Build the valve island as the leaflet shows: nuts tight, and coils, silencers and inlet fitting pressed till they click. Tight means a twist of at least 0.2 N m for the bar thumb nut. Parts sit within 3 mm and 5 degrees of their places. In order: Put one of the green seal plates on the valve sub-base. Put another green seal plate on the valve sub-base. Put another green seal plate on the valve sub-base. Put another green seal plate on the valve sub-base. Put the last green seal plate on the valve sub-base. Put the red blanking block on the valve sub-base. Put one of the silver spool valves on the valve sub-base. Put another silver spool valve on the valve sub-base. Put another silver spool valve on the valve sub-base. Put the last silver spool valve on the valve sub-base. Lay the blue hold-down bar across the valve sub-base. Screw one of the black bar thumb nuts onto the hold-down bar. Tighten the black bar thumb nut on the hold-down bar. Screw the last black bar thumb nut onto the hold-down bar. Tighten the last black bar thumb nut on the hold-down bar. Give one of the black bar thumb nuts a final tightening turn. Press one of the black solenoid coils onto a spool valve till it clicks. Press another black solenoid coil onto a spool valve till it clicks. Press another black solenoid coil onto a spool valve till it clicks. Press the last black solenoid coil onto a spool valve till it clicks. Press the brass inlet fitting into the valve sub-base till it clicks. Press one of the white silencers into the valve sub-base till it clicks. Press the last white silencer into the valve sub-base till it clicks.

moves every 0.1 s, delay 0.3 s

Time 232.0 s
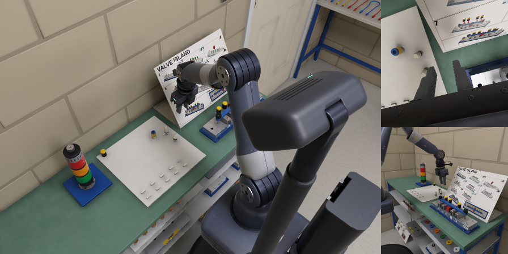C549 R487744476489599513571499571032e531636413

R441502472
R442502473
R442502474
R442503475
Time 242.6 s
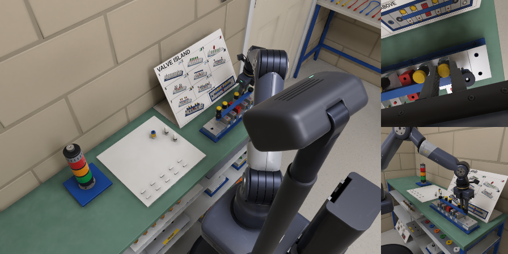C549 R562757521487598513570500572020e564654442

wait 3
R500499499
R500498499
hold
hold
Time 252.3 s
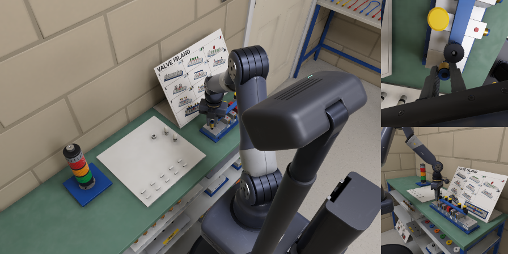C549 R525762473500600500597500476019e542638422

R500500500
hold
hold
R500499499
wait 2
R502501499501500499500
R503503498503500499500
R502504499
R501504500
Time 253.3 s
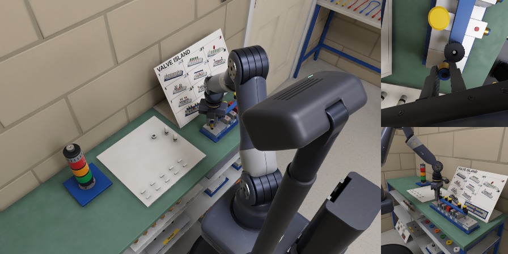C549 R525762473500600500597500476019e542638422

R500504500500500499500
R500504499
R500504500
R501504500
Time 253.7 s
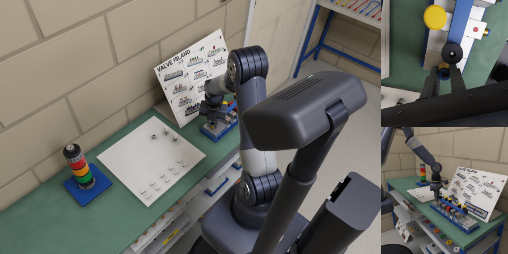C549 R526764473501600502597499476019e541639423

R501504500
R500505500
R500505500
R500505500
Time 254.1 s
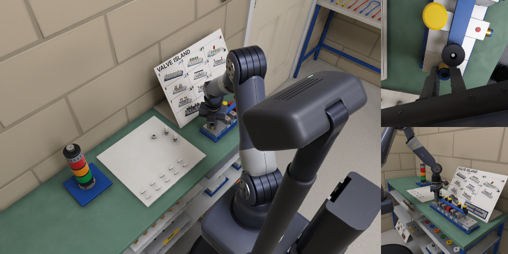C549 R526766473502600503597499476019e541639423

R501507500
R501509500
R501510500
R500511499500500500500
R500500500
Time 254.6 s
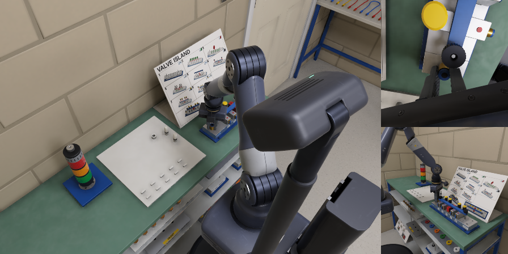C549 R526767473502600503597499476019e541640424

hold
hold
hold
hold
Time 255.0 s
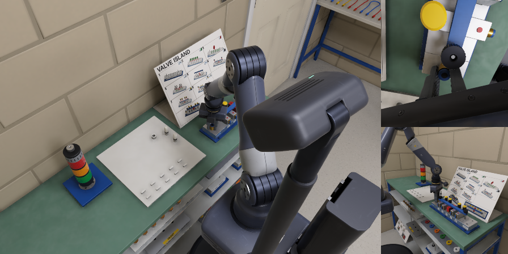C549 R526767473501600503597500475019e541640424

hold
R500498499
R500497499
hold
hold
R500499499500500500500
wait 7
R500499499500500500510
R500499499500500500507
hold
R501500500
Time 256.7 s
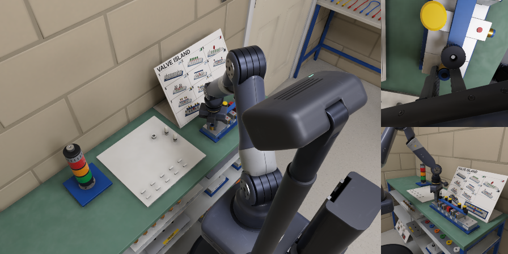C549 R526767473501600503597500475019e541640424

hold
hold
R500498499
R500487499
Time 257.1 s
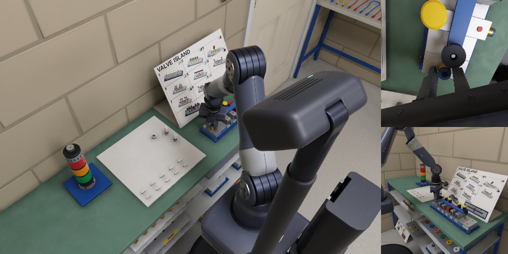C549 R526767473501600503597500475026e541640424

R500474499
R496461498499498500500
R487456496499496500500
R466468490499492500500
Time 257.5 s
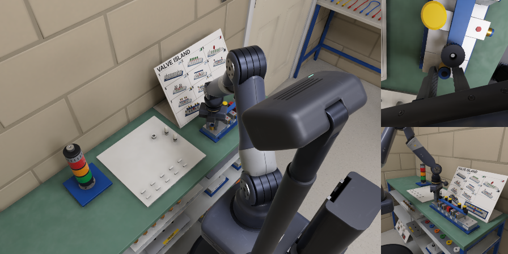C549 R526765473501600503597500475026e541639423

R446486484499487500500
R436498482499484500500
R437505481498484500500
R445517484498486501500
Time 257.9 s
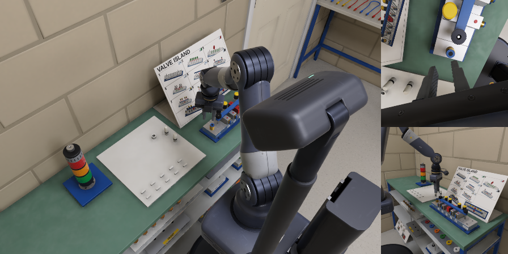C549 R516749470501600502599499484026e539633412

R457526488499489501500
R475527492500493501500
R490521496500497501500
R499512499
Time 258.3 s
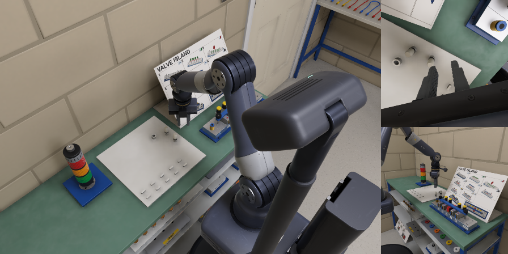C549 R493751464501600500600499504026e529636412

hold
hold
hold
hold
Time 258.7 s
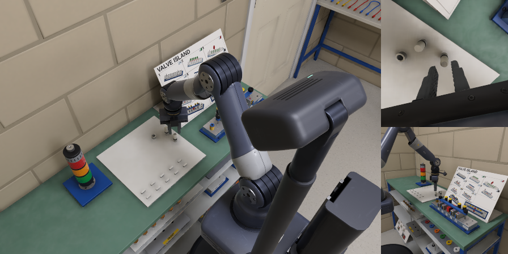C549 R486761462500600500599500511026e523641416

R500510500
R500520501
R500522501
R501516500
R501509499
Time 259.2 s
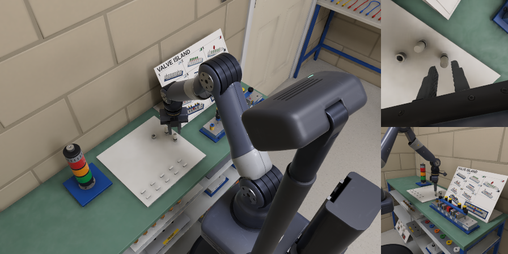C549 R486762462500600500599500511026e522642417

hold
hold
hold
R501499500500500500474
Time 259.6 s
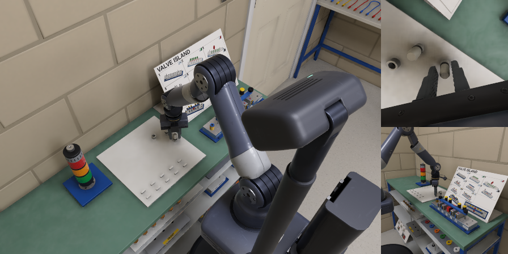C549 R486770462500600500599500511026e519645420

hold
hold
hold
hold
hold
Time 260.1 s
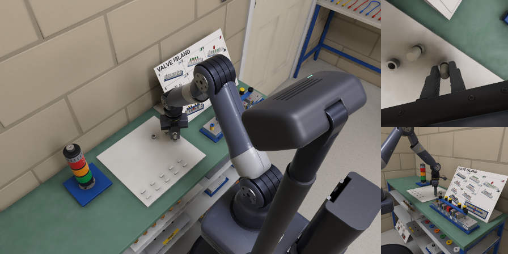C549 R486770462500600500599500511015e519645420

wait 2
R501489500
R502476500
R507461504500499500500
R515452510500498500500
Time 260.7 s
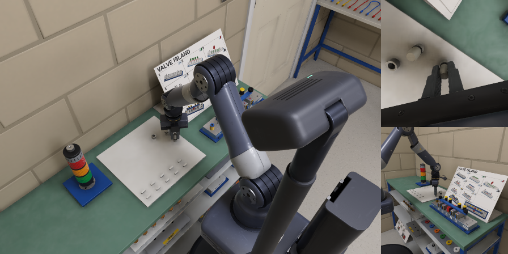C549 R486769462500600500599500511014e519645420

R527455520500497500500
R538463529500495500500
R547475536499494500500
R551485539500493499500
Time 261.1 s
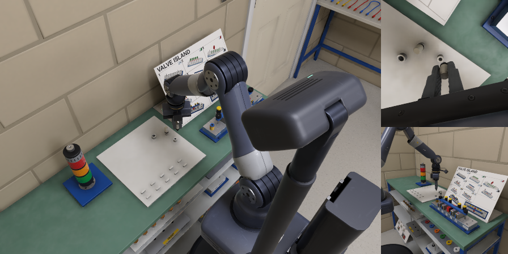C549 R490752465500600500599500513014e526638414

R553494540500493499500
R554498541500493499500
R556500542500493499500
R554500541501492500500
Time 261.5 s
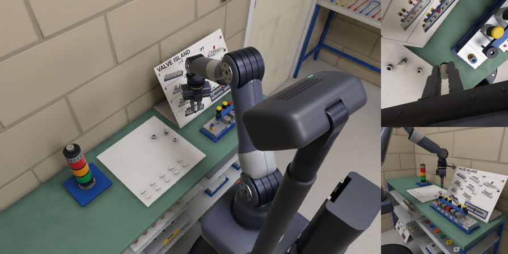C549 R513743483500600500597500524014e539636418

R555500542501492500500
R555500542500493499500
R555500542500493499500
R553500540501493500500
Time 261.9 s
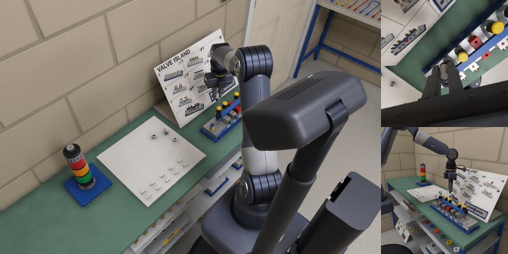C549 R537743501499600500594501535014e549642429

R551501539501493500500
R549503538500493499500
R544508534500494499500
R539514529501495499500
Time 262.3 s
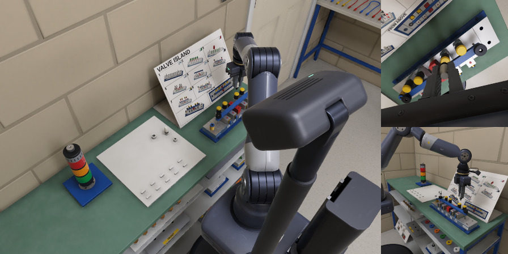C549 R560743520499600500589501545014e559653441

R523527517501497500500
R507536506
R500534500
R498522498
